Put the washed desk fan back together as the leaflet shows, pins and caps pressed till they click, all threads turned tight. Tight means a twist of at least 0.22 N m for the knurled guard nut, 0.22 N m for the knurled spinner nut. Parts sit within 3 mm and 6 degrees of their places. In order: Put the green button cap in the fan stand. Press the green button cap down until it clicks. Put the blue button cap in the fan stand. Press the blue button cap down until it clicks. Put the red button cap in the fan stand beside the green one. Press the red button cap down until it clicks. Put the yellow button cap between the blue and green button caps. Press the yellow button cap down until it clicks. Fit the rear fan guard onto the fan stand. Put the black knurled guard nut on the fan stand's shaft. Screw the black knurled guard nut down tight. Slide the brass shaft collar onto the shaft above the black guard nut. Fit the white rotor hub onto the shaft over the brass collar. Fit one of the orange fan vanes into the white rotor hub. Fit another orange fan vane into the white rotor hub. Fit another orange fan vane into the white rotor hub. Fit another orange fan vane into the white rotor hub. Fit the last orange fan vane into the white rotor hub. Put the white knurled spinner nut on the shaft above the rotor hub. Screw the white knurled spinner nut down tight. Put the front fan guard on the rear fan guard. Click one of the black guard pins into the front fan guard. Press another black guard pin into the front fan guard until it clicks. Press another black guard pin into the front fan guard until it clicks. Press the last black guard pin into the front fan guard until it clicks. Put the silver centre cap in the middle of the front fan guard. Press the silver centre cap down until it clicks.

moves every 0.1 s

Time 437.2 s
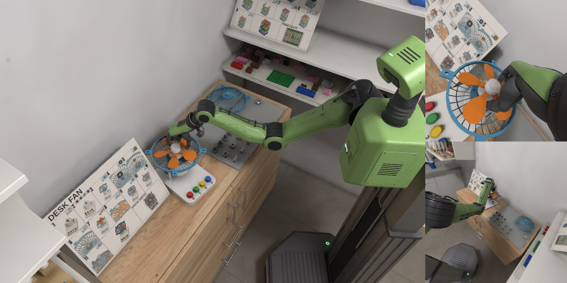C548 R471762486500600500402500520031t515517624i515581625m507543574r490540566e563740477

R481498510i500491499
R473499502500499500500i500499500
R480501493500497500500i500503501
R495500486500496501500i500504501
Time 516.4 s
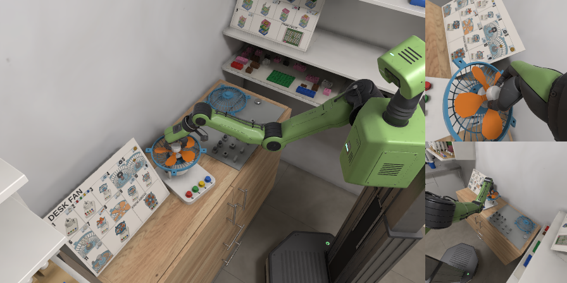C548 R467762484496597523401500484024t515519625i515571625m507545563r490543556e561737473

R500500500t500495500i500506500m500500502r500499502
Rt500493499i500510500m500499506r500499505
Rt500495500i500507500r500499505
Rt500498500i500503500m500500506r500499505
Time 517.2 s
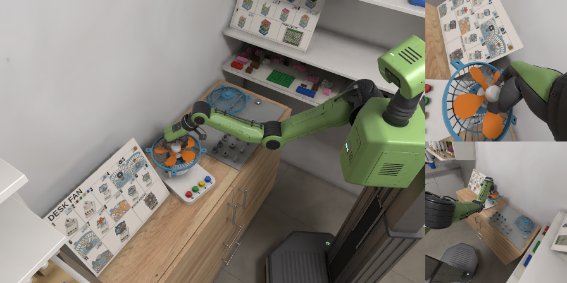C548 R466761484500598519400501490034t515513624i514580625m507544574r490541565e560736474

R499497507490515494500
R500497508490517492500
R501497507489518491500
R502498505490517491500
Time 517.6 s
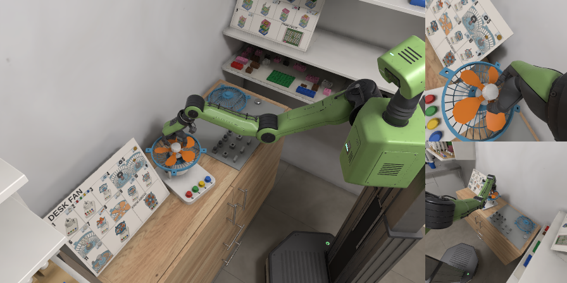C548 R467761486512599504401511511034t515513624i514580625m507544574r490540566e555729477

R501501502493512491500
R499503501496506493500
R499505500498503496500
R500506499
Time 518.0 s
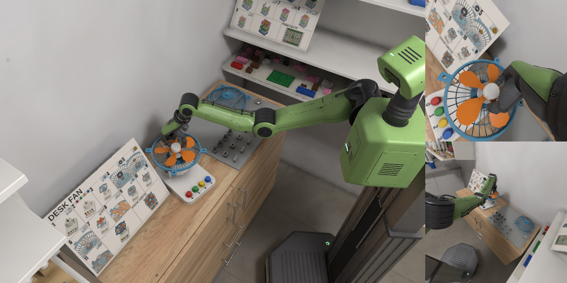C548 R467762487522597494405523522034t515513624i514580625m507544574r490540566e551723477

R499503497500498500500
R498501495
R497499493500497500500
R498500494
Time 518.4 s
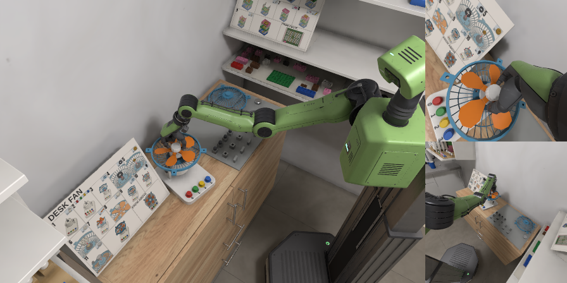C548 R467763485522597495405523520034t515513624i514580625m507544574r490540566e551722477

Ri501500500
hold
hold
R499500496500499500500
R499500495500498500500i502500501
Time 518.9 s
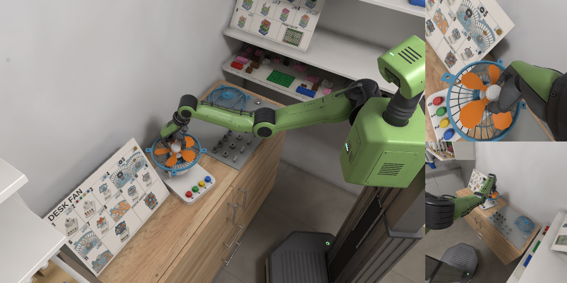C548 R467763485522597495405523519034t515513624i514580625m507544574r490540566e551722476

R499500495
R499500495
R500500495500499500500
R500500497
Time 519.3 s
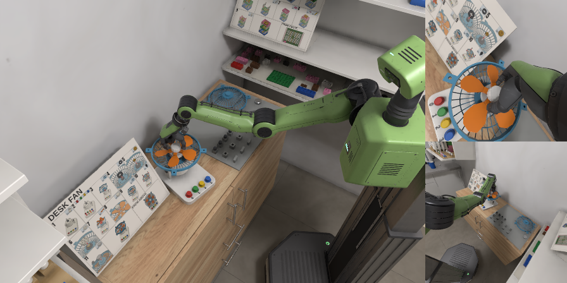C548 R466763484522597496404523518034t515513624i515581626m507544574r490540566e551722476

hold
hold
R500500499i501499499
R500500500500500500500
R500500502500501500500
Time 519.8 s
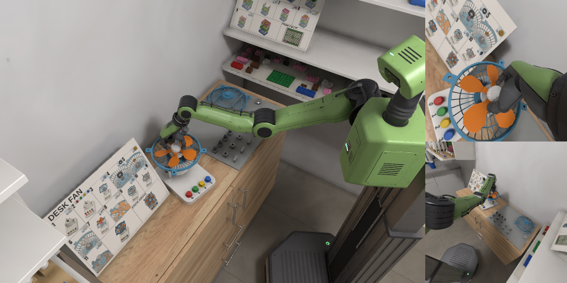C548 R466763484522597496404523518034t515513624i515581625m507544574r490540566e551722476

R501499503i501499500
R501499502500501500500i501499500
hold
Ri499500500
hold
R500500499
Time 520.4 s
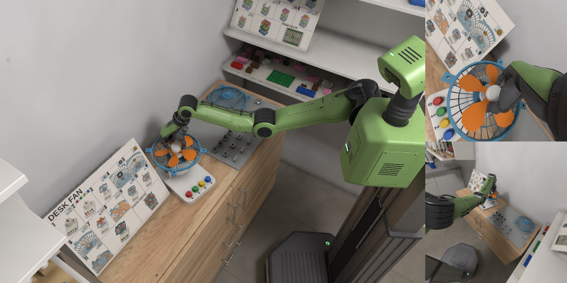C548 R467763485522597496404523519034t515513624i515580625m507544574r490540566e551722476

R500500497500499500500
R499500496
R499500495500499500500
R499500495500499500500
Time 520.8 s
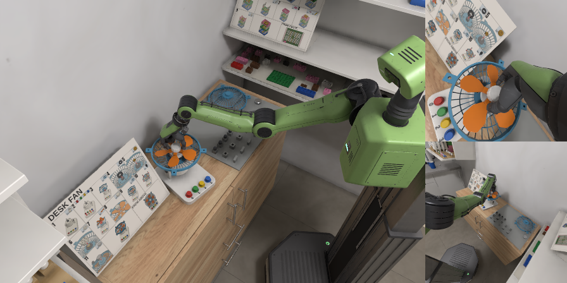C548 R466763484522597496404523518034t515513624i515580625m507544574r490540566e551722476

R500500496
R500500496500499500500i501500501
hold
hold
